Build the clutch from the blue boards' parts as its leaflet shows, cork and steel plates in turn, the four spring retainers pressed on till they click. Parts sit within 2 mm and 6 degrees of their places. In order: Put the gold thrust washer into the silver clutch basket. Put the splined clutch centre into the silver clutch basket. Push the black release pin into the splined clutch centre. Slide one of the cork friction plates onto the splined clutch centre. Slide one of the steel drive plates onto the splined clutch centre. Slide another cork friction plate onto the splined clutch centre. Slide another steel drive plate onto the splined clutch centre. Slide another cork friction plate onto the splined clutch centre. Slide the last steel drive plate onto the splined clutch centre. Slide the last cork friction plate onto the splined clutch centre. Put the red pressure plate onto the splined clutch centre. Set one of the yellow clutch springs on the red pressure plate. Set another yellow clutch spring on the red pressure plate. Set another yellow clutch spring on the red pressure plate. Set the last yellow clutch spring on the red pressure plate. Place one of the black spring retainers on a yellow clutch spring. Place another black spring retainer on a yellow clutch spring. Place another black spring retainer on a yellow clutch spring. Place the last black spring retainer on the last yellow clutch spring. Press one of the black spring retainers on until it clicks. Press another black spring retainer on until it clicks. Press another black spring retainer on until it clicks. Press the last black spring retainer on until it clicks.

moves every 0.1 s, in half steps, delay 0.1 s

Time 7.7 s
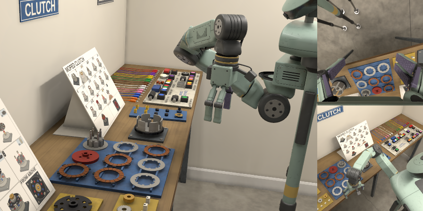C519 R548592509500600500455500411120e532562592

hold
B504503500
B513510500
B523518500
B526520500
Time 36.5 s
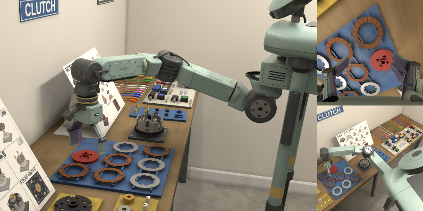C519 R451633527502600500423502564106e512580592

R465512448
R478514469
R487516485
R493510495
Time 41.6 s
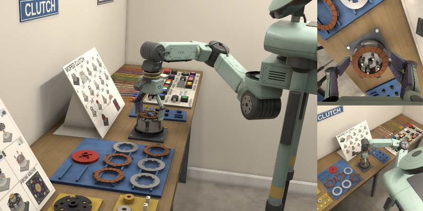C519 R499630603500600500423500564100e566579662

hold
R500500500
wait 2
R500508500500498500500
R500516500
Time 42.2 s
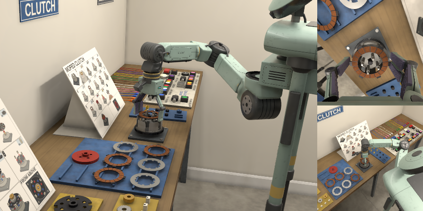C519 R499630603500600500423500564100e566579662

R500520500
R500520500
R500526500
R500530500
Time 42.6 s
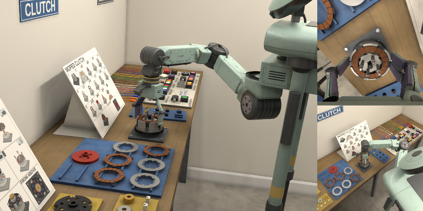C519 R499635603500600500423500564100e566581663

R500528500
R500520500
R500512500
hold
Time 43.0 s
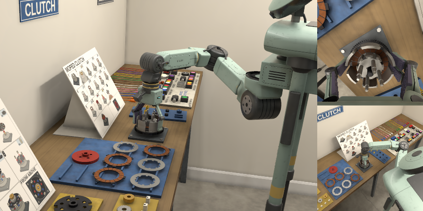C519 R499640603500600500423500564100e566583663

hold
R500500500500500500505
hold
hold
hold
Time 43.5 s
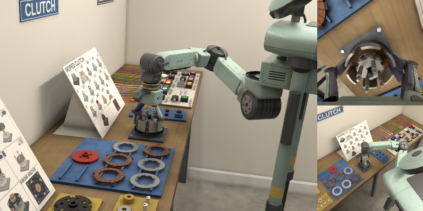C519 R499640603500600500423500564104e566584663

R500496500
R500484500
R500466500
R500442500
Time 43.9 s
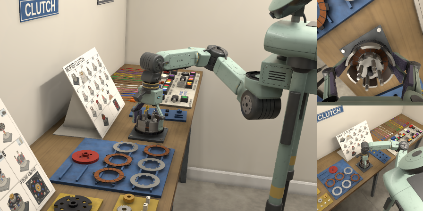C519 R499639603500600500423500564105e566583663

R499424496500498500500
R489422478500490500500
R479438455499480498500
R468470430500474500500
